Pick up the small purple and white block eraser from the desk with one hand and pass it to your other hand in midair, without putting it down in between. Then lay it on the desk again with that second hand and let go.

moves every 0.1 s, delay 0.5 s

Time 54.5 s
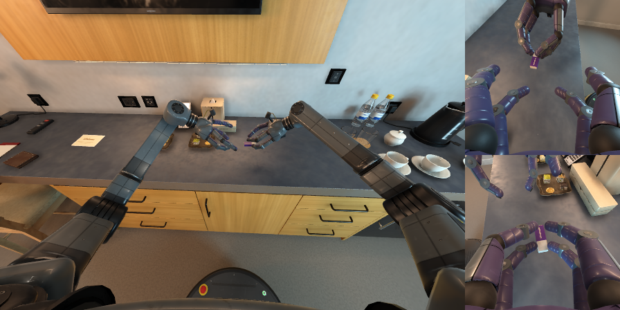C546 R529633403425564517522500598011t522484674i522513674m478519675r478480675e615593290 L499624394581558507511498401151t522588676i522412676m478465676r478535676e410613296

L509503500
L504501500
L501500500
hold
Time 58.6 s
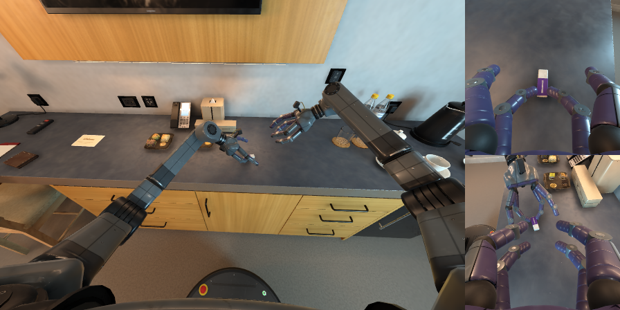C546 R557620401424564508510500599050t522465676i522534676m478534676r478466676e621585289 L523651396571568516522500402151t522588676i522412676m478482674r478518674e420619295

hold
Lm500505499r500495499
Lm500501500r500499500
Lt500502500m500499500r500501500
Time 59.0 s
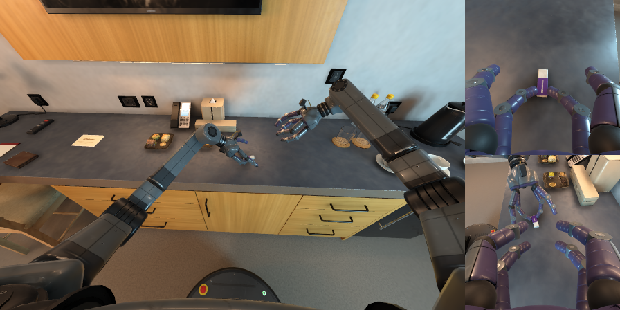C546 R562618401424564508510500599050t522465676i522534676m478534676r478466676e622584289 L523653396572568516522500402151t522588676i522412676m478482674r478518674e420619295

L500499500t500503499m500497500r500503500
L500494500t500504499m500496500r500504500e501501499
L499487499t500504499m500487500r500513500
L497478497t500504499m500471501r500529501
L493470495t500499500m500457501r500544501
L489465492t500495501m500455500r500546500
L485464488m500464500r500536500
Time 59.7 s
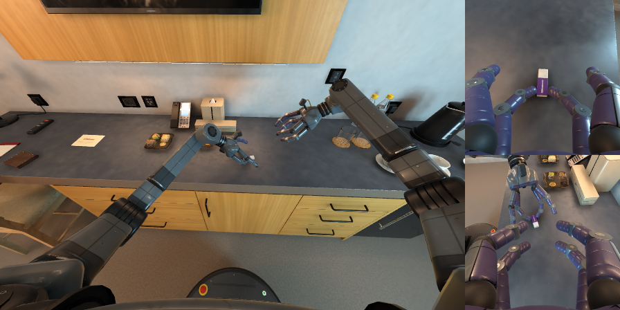C546 R562618402424564508510500599050t522465676i522534676m478534676r478466676e622584289 L523653396571568516522500402151t522590675i522412676m478479675r478521675e420619295

L482467485m500478499r500522499e483496495
L482471485m500488499r500511499e484498494
L485478488t500499500
L489486492
